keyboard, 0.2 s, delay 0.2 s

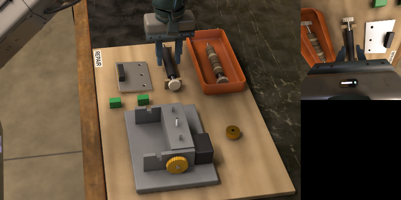R 41 734 956, 1 100 0, -99 0 -15, 33. Base. Camera 784, 0 67 74, 100 0 0

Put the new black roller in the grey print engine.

> f1 x33
